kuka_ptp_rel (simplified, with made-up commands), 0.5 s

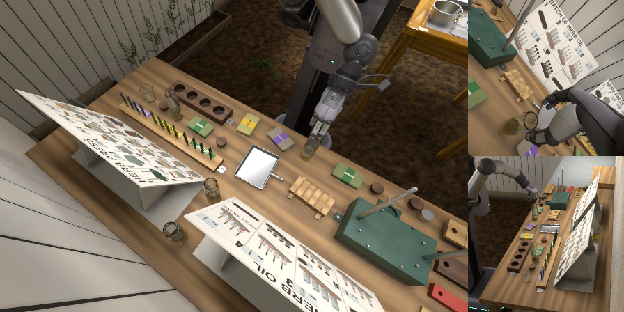R joints 147 3 60 111 101 56 -81, 418 111 152, 0 0 -100, 100 0 0, 51, tips 13 7 105, 20 71 105, 5 72 105, -9 34 55. Torso joints 660. Base. Camera 849 127 652, -40 -28 -87, -58 82 0

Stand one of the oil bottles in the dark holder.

PTP_REL {A1 -1.28, A2 -1.88, A3 -1.73, A4 1.51, A5 -3.15, A6 -2.18, A7 4.22}
